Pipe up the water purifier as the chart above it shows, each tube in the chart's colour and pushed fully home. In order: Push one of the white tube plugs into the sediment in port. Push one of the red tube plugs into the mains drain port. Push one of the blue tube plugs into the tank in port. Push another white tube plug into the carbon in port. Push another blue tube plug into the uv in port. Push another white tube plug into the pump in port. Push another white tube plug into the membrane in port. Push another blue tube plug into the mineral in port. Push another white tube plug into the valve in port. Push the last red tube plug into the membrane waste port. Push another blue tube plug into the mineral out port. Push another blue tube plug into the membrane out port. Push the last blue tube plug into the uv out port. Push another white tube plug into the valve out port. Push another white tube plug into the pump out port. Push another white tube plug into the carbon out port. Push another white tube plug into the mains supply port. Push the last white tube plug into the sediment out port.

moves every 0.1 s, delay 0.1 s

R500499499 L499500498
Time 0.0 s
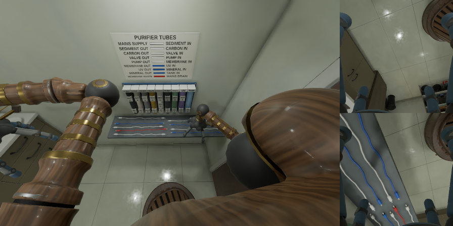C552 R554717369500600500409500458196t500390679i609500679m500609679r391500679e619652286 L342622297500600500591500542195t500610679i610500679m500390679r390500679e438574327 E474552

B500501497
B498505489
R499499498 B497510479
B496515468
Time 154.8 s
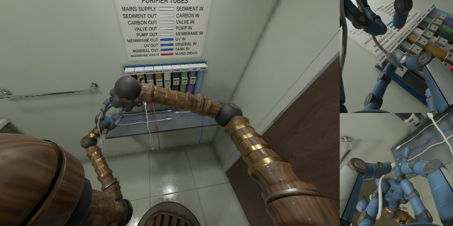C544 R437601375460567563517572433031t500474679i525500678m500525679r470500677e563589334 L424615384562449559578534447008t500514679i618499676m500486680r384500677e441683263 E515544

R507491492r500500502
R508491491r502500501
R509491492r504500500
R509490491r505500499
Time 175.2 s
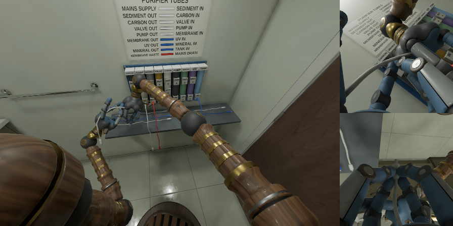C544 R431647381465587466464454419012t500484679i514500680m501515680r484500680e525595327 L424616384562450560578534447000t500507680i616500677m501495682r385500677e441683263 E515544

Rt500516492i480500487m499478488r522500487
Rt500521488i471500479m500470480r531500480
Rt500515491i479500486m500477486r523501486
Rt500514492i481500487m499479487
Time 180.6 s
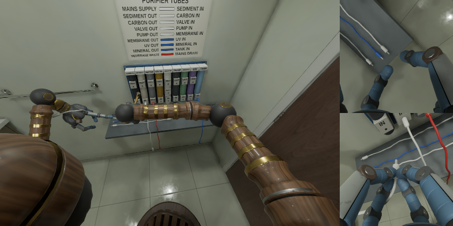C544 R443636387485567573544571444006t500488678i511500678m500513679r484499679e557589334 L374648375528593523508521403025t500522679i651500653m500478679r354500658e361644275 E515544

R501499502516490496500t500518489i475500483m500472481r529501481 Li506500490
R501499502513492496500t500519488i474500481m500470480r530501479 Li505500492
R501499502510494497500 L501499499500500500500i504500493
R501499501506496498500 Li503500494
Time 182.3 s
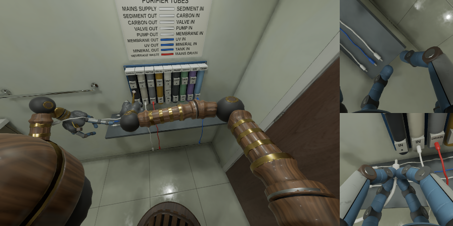C544 R442623388476547585557578473006t500488678i510500677m500513679r484499679e562581335 L376653365528593523508522403025t500522679i652500652m500478679r354500658e364649265 E515544

R500484498m500479487 Li504500493
L501499499i504500493
Li504500493
Li504500492
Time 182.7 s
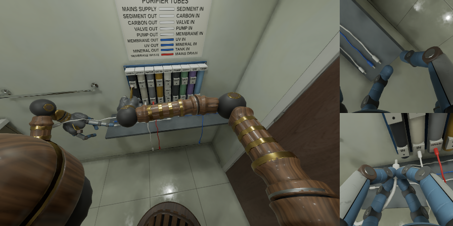C544 R441617388476547585557578473006t500488678i511500678m500513679r484499679e562577335 L377654364528593523508521403025t500523679i652500652m500478679r354500658e365650264 E515544

R501498497 Li505500492
R502495497 Li505501492
R503490498 Li504501492
R505483497 Li504500493
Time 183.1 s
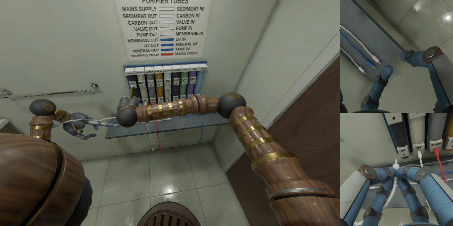C544 R441616387476547585557578473006t500488678i511500678m500513679r484499679e562577335 L377654364528593523508521403025t500523679i652500651m500478679r354500658e365650264 E515544

R507477496 Li504500493
R509472495 Li504500493
R510468494 Li504500493
R510465495 Li504500493
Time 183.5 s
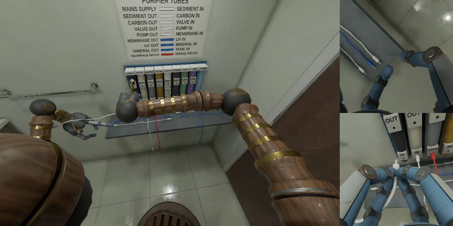C544 R444607386476547585557578473006t500488678i511500678m500513679r484499679e565572335 L377654364528593523508521403025t500523679i652500651m500478679r354500658e365650264 E515544

R511466495 Li502500496
R512467495 Li496500504
R513469495 Li494500506
R516473496
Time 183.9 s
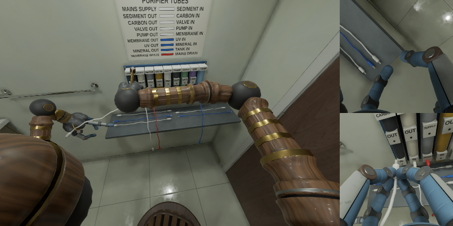C544 R449592384476547585557578473006t500488678i511500678m500513679r484499679e569564335 L377654364528593523508521403025t500523679i650500654m500478679r354500658e365650264 E515544

R519476496
R523479497 Li503500497
R526483498
R527485498
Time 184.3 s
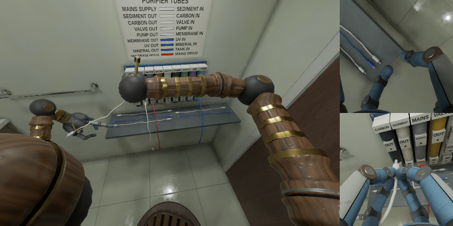C544 R457581383476547585557578473006t500488678i511500678m500513679r484499679e577558334 L377654364528593523508521403025t500523679i643500660m500478679r354500658e365650264 E515544

R527485498
R527485498
R527485498
R524486498
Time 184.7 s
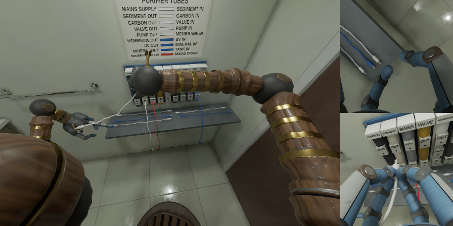C544 R468575383476547585557578473006t500488678i511500678m500513679r484499679e588556331 L376654364528593523508521403025t500523679i643500660m500478679r354500658e365650264 E515544

R520489498
R514492498
R509494499
R505497499
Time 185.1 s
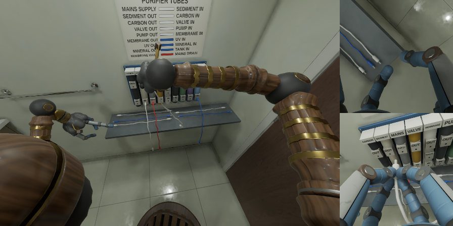C544 R477570382476547585557578473006t500488678i511500678m500513679r484500679e597554328 L376654364528593523508521403025t500523679i643500660m500478679r354500658e365650264 E515544

hold
hold
hold
hold
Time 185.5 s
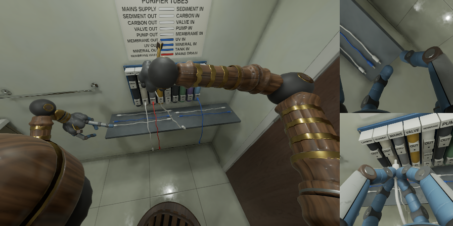C544 R478570383476547585557578473006t500488678i511500678m500513679r484500679e597554328 L376654364528593523508521403025t500523679i643500660m500478679r354500658e365650264 E515544

hold
hold
hold
hold
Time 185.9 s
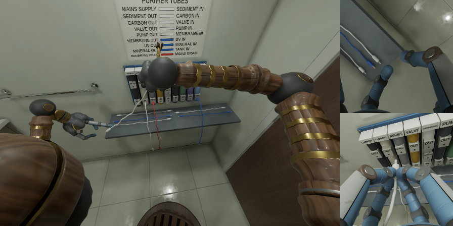C544 R478570383476547585557578473006t500488678i511500678m500513679r484500679e597554328 L376654364528593523508521403025t500523679i643500660m500478679r354500658e365650264 E515544

hold
hold
hold
hold
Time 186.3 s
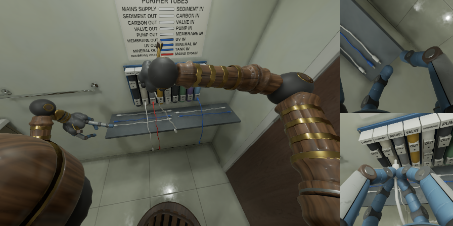C544 R478570383476547585557578473006t500488678i511500678m500513679r484500679e597554328 L376654364528593523508521403025t500523679i643500660m500478679r354500658e365650264 E515544

hold
hold
hold
hold
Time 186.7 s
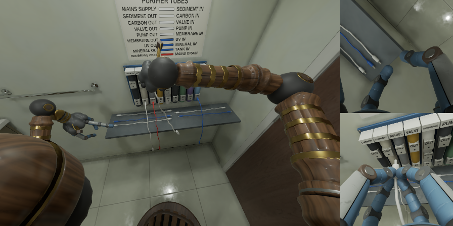C544 R478570383476547585557578473006t500488678i511500678m500513679r484500679e597554328 L376654364528593523508521403025t500523679i643500660m500478679r354500658e365650264 E515544

hold
hold
hold
hold
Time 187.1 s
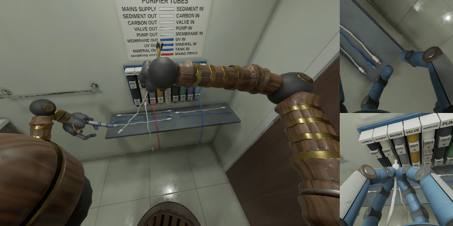C544 R478570383476547585557578473006t500488678i511500678m500513679r484500679e597554328 L376654364528593523508521403025t500523679i643500660m500478679r354500658e365650264 E515544

hold
hold
hold
hold
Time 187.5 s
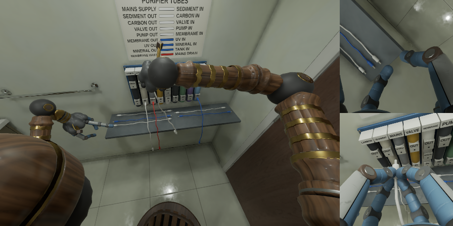C544 R478570383476547585557578473006t500488678i511500678m500513679r484500679e597554328 L376654364528593523508521403025t500523679i643500660m500478679r354500658e365650264 E515544

hold
hold
hold
hold
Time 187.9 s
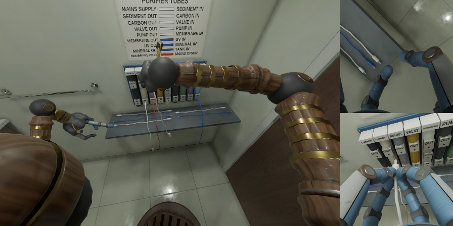C544 R478570383476547585557578473006t500488678i511500678m500513679r484500679e597554328 L376654364528593523508521403025t500523679i643500660m500478679r354500658e365650264 E515544

hold
hold
hold
hold
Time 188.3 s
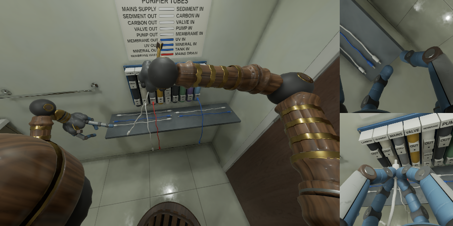C544 R478570383476547585557578473006t500488678i511500678m500513679r484500679e597554328 L376654364528593523508521403025t500523679i643500660m500478679r354500658e365650264 E515544

hold
hold
hold
hold
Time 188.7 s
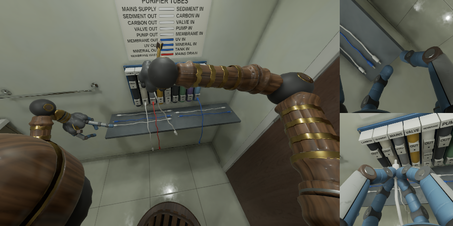C544 R478570383476547585557578473006t500488678i511500678m500513679r484500679e597554328 L376654364528593523508521403025t500523679i643500660m500478679r354500658e365650264 E515544

hold
hold
hold
hold
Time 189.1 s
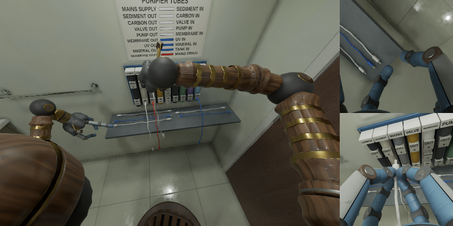C544 R478570383476547585557578473006t500488678i511500678m500513679r484500679e597554328 L376654364528593523508521403025t500523679i643500660m500478679r354500658e365650264 E515544

hold
hold
hold
hold
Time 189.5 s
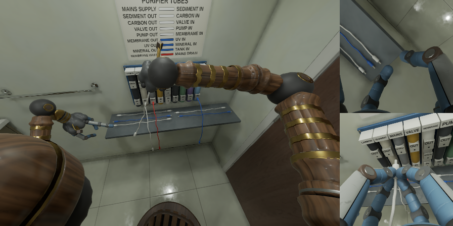C544 R478570383476547585557578473006t500488678i511500678m500513679r484500679e597554328 L376654364528593523508521403025t500523679i643500660m500478679r354500658e365650264 E515544

hold
hold
hold
hold
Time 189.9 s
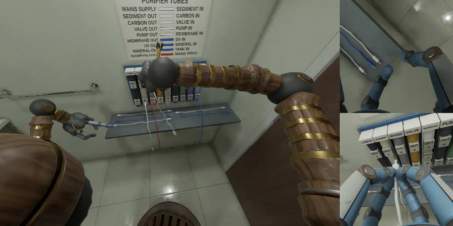C544 R478570383476547585557578473006t500488678i511500678m500513679r484500679e597554328 L376654364528593523508521403025t500523679i643500660m500478679r354500658e365650264 E515544

hold
hold
hold
R497500498
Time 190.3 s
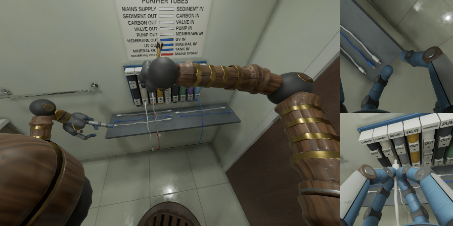C544 R478570383476547585557578473006t500488678i511500678m500513679r484500679e597554328 L376654364528593523508521403025t500523679i643500660m500478679r354500658e365650264 E515544

R493503498
R487507497
R481511497
R473514496
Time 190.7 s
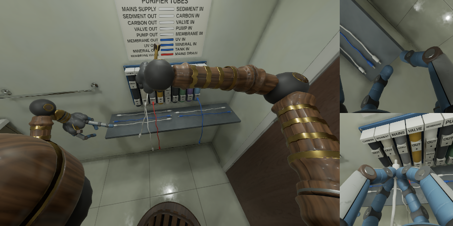C544 R474572382476547585557578473006t500488678i511500678m500513679r484500679e594554329 L376654364528593523508521403025t500523679i643500660m500478679r354500658e365650264 E515544

R469517496
R466519496499500500500
R466520495
R469523496t500515491i480500487m500477485r524500485
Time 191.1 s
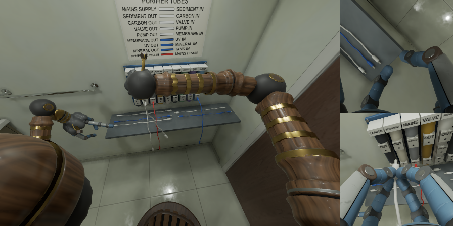C544 R461580382476548585557577472006t500488678i511500678m500513679r484500679e580557333 L376654364528593523508521403025t500523679i643500660m500478679r354500658e365650264 E515544

R473526498500499501500t500514492i481500488m500478487r522500486
R479530500i480500487m500477486r524500485
R485533502500499500500t500516490i477500485m500474483r526501483
R490537503t500518488i475500482m500472481r529501481
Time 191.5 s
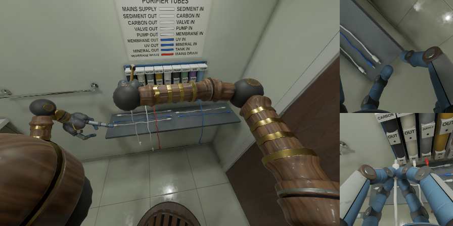C544 R448592382476548584557578472006t500487678i511500678m500513679r484499679e569564335 L377654364528593523508521403025t500523679i643500660m500478679r354500658e365650264 E515544

R492539504t500519488i474500482m499471480r530501480
R494540505
R496540506499499500500t500517489i476500484m499473482r527500482
R496539507t500519488i474500482m499471480r530500480
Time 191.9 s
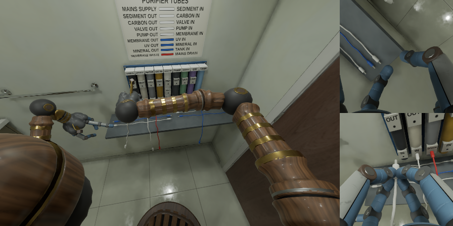C544 R444609384476548584557577472006t500488678i511500678m501513679r485500679e565573336 L377654364528593523508521403025t500523679i643500660m500478679r354500658e365650264 E515544

R496538510
R496537513
R496535517
R496533521499500501500
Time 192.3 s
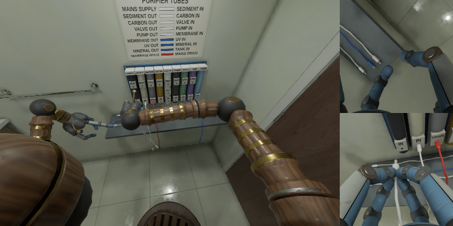C544 R442627390475549584557577472006t500488678i511500678m500513679r485499679e563583335 L377654364528593523508521403025t500523679i643500660m500478679r354500658e365650264 E515544

R497530524
R497528525
R497523526500499500500
R497518526
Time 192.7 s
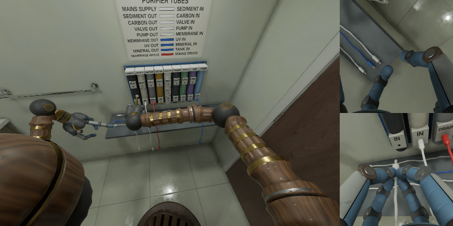C544 R440642401475549583557577471006t500488678i511500678m500513679r485499679e560591334 L377654364528593523508521403025t500523679i643500660m500478679r354500658e365650264 E515544

R498513525
R498508520
R499504516
R499501511
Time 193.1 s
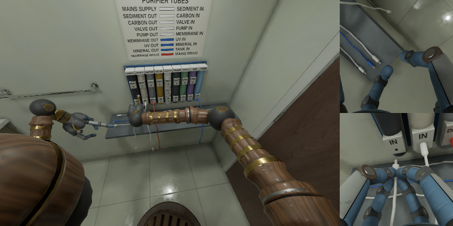C544 R438649412475550583557577471006t500488678i510500678m500513679r485499679e556594333 L377654364528593523508521403025t500523679i643500660m500478679r354500658e365650264 E515544

R500500506t500517490i477500485m500474483r527501483
R500499502t500515491i480500486m500476485r524501485
R501499500t500513492i482500488m499479487r522501486
hold
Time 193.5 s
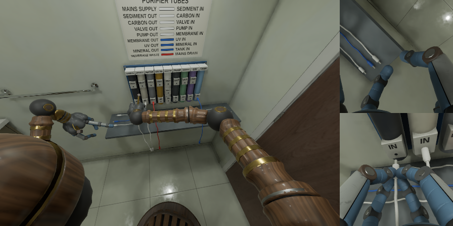C544 R438650416475550583557577471006t500488678i511500678m501513679r485500679e555594333 L377654364528593523508521403025t500523679i643500660m500478679r354500658e365650264 E515544

hold
hold
hold
hold
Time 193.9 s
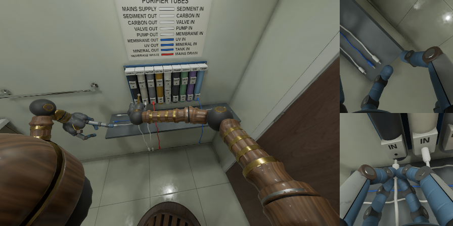C544 R438650416475550583557577472006t500488678i511500678m500513679r484500679e555594333 L377654364528593523508521403025t500523679i643500660m500478679r354500658e365650264 E515544

hold
hold
hold
hold
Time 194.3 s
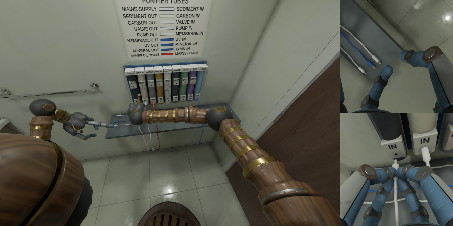C544 R438650416475550583557577472006t500488678i511500678m500513679r484500679e555594333 L377654364528593523508521403025t500523679i643500660m500478679r354500658e365650264 E515544

hold
hold
hold
hold
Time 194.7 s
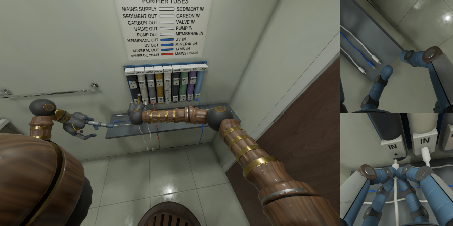C544 R438650416475550583557577472006t500488678i511500678m500513679r484500679e555594333 L377654364528593523508521403025t500523679i643500660m500478679r354500658e365650264 E515544

hold
hold
hold
hold
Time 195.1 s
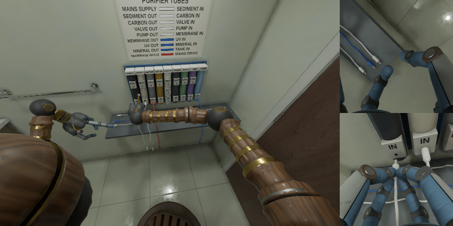C544 R438650416475550583557577472006t500488678i511500678m500513679r484500679e555594333 L377654364528593523508521403025t500523679i643500660m500478679r354500658e365650264 E515544

hold
R501498501
R500498503
R500499505
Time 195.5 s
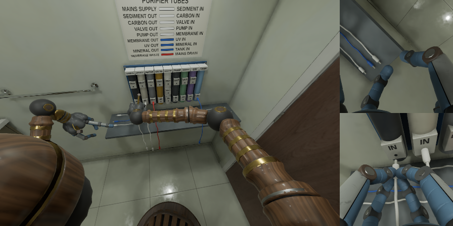C544 R438650417475550583557577472006t500488678i511500678m500513679r484500679e555594333 L377654364528593523508521403025t500523679i643500660m500478679r354500658e365650264 E515544

R500499507
R500498507
R500498506
R500499504
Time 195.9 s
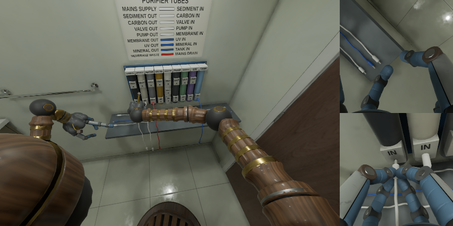C544 R437650420475550583557577471006t500488678i511500678m500513679r484500679e554594333 L377654364528593523508521403025t500523679i643500660m500478679r354500658e365650264 E515544

R500499502
R500499502t500515491i479500486m500476484r525500484
Rt500517489i476500484m500473482r528500482
Rt500519488i474500482m500470480r530500480
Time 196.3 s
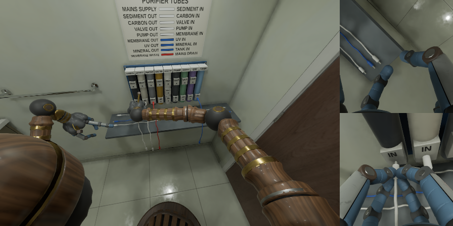C544 R437650421475550583557577471006t500488678i511500678m500513679r484500679e553594333 L377654364528593523508521403025t500523679i643500660m500478679r354500658e365650264 E515544

hold
hold
R500498505
R500498510
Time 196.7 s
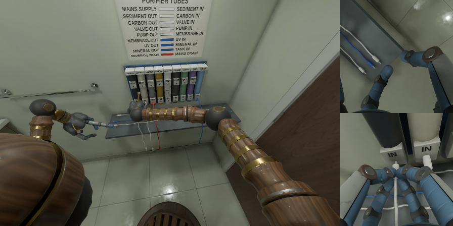C544 R437650421475550583557577471006t500488678i510500678m500513679r484500679e553594333 L377654364528593523508521403025t500523679i643500660m500478679r354500658e365650264 E515544

R499499513
R500498515
R500499517
R500499515
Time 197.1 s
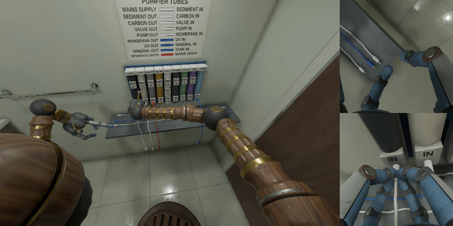C544 R436650425475550583558577471005t500489677i510502677m500514679r484501679e551594334 L376654364528593523508521403025t500523679i643500660m500478679r354500658e365650265 E515544

R500499513
R501499509
R502499503e497498501
R502499498
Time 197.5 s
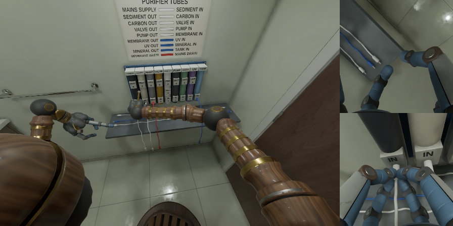C544 R436650425474550583558577471005t500489677i510502677m500514679r484501679e551593334 L376654365528593523508521403025t500523679i643500660m500478679r354500658e365650265 E515544

R502499498
hold
hold
R501498499 L501498498
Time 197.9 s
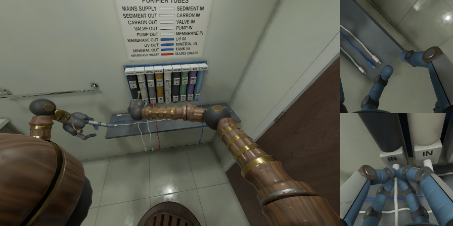C544 R437650423475550583557577471005t500489678i510501677m501514679r484500679e552593333 L377654364528593523508521403025t500523679i643500660m500478679r354500658e365650264 E515544

Rm499471480
Rt500509492i485499488m499481486r520500486
Rt500494498i504499497m499500495r501500495
Rt500483501i518499501m499514500r488500499
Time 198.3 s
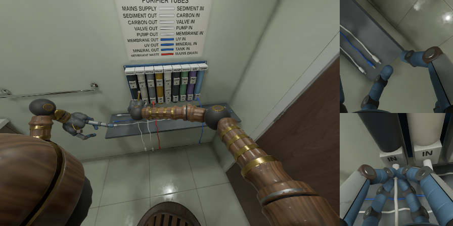C544 R437650423475550583557577471007t500487677i511500677m501514678r484500679e552593333 L377654364528593523508521403025t500523679i643500660m500478679r354500658e365650264 E515544

R501498498t500482503i520500503m499517502r486500501
Rt500488502m500516502r486500502
Ri506500501m500507501r494500501
Rt500500499m500501500
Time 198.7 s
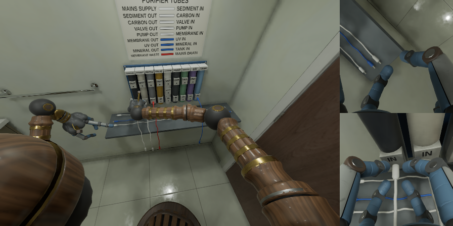C544 R437650423475550583557577472041t500470679i530500679m500530678r470500679e552593333 L377654364528593523508521403025t500523679i643500660m500478679r354500658e365650264 E515544

Rt500501500
Rr501500500
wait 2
R501498499 L502499499
R501496498 L509498501501501501500
R502494496 L520497504503503501500
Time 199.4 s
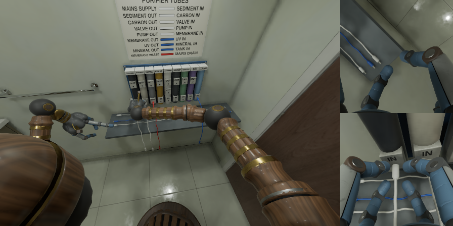C544 R437650423475550583557577472040t500471679i530500679m500530678r470500679e552593333 L377654364528593523508521403025t500523679i643500660m500478679r354500658e365650264 E515544

R505489494 L536497508505504501500
R507483491 L550497511507506502500e513510511
R510473486 L559496513508507503500e513510513
R515465482 L563495514509508503500e515510518
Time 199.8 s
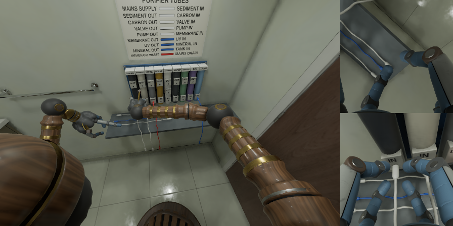C544 R438645421475549583557577472040t500471679i530500679m500530678r470500679e555590334 L392653368528592527501528404025t500523679i643500660m500478679r354500658e369653267 E515544

R525462480 L565495515509508502500e516510520
R536464481500501501500 L566495516509508502500e516508522
R549473485501501501500 L566495515509508502500e515506524
R559483490501501501500 L566495515509508502500e515505526
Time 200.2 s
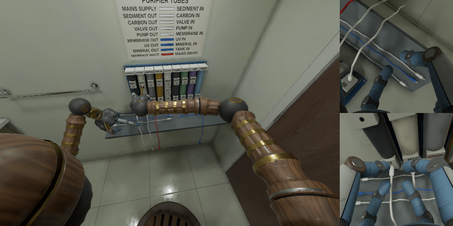C544 R449630413474549583556578472040t500471679i530500679m500530678r470500679e569582335 L420651375527589536489540409025t500523679i643500660m500478679r354500658e376657276 E515544

R564488493501501502500 L566495516509508502500e515503528
R566490493501500502500 L565496516509508502500e515501530
R566491493502500502500 L564495515510508502500e516499532
R566491493502501502500 L564495515510508502500e516498534
